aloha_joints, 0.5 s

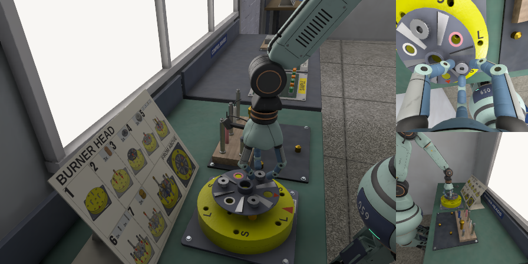R joints 9 10 126 2 37 146, 357 -56 970, 0 0 -100, -91 -41 0, 33, tips 0 -24 146, 21 12 147, -22 12 147. Torso joints 282. Base. Camera 542 529 1448, -5 -86 -51, -99 9 -5
[0.150, 0.169, 2.200, 0.031, 0.640, 2.544, 0.23, 0.000, -0.024, 0.146, 0.021, 0.012, 0.147, -0.022, 0.012, 0.147, 0.282, 0.000, 0.000, 0.000]

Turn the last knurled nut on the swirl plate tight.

[0.149, 0.161, 2.198, 0.027, 0.649, 1.381, 0.23, 0.000, -0.024, 0.146, 0.021, 0.012, 0.147, -0.022, 0.012, 0.147, 0.282, 0.000, 0.000, 0.000]
